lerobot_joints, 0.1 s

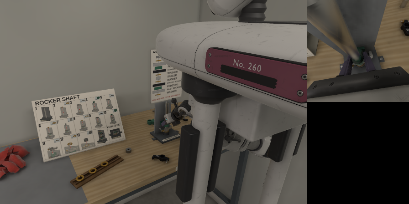R joints 89 62 -92 121 -135 61 27, 762 -150 81, 71 7 -70, 10 -99 0, 32. Torso joints 687. Base. Camera -169 405 654, 83 -42 -38, -45 -89 1
{"j1.pos": 89.1, "j2.pos": 61.7, "j3.pos": -92.4, "j4.pos": 121.3, "j5.pos": -135.3, "j6.pos": 60.9, "j7.pos": 27.3, "grip.pos": 29, "t1.pos": 687.2, "forward.pos": 0.0, "left.pos": 0.0, "turn_left.pos": 0.0}

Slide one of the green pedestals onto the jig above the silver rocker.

{"j1.pos": 89.6, "j2.pos": 60.8, "j3.pos": -93.6, "j4.pos": 120.8, "j5.pos": -136.4, "j6.pos": 60.1, "j7.pos": 26.9, "grip.pos": 25, "t1.pos": 687.3, "forward.pos": 0.0, "left.pos": 0.0, "turn_left.pos": 0.0}
